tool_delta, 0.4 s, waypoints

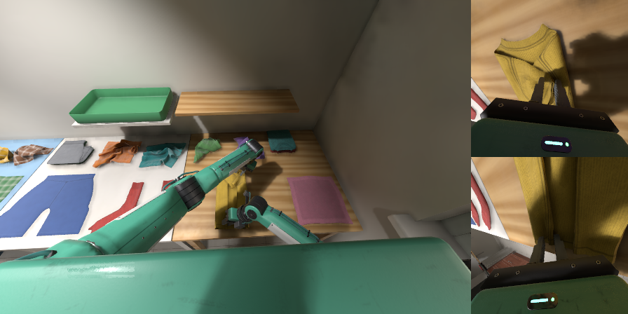R -40 762 213, -58 82 -3, 82 58 4, 20. L 21 756 487, -31 95 -2, 88 28 -38, 22. Base. Head -3 52. Camera 791, 0 79 62, 100 0 0

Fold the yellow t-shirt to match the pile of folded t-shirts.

R500508492500500500500 L500517494500500500500 B500500500
